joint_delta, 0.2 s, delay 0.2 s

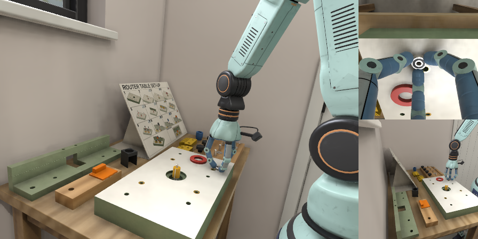R joints 33 0 142 13 29 -98, 215 -153 33, 0 0 -100, 58 81 0, 18, tips 0 -16 147, 14 8 147, -16 9 147. Torso joints 171. Base. Camera 167 481 312, 29 -93 -23, -94 -32 10

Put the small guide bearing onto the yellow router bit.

R500500499499502500482t500515494i486492491m518490491
